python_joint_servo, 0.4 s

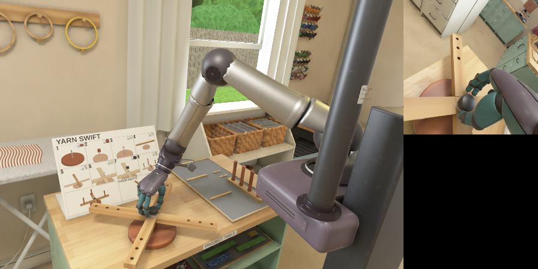R joints -48 68 -18 85 -101 -54 39, 395 382 881, 1 1 -100, -48 88 0, 39, tips 16 19 124, 23 74 126, 6 74 125, -10 40 66, -21 39 60. Torso joints 840. Camera -418 611 1479, 85 -40 -35, -40 -91 9
arm.servo_j([-0.840, 1.192, -0.310, 1.475, -1.763, -0.934, 0.674])
arm.gripper.move(0.039)
arm.move_thumb(0.016, 0.019, 0.124)
arm.move_index(0.023, 0.074, 0.126)
arm.move_middle(0.006, 0.074, 0.125)
arm.move_ring(-0.010, 0.040, 0.066)
arm.move_little(-0.021, 0.039, 0.060)
torso.move(0.840)

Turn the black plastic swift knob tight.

arm.servo_j([-0.904, 1.380, -0.390, 1.007, -2.325, -1.430, 0.367])
arm.gripper.move(0.038)
arm.move_thumb(0.015, 0.020, 0.124)
arm.move_ring(-0.010, 0.040, 0.065)
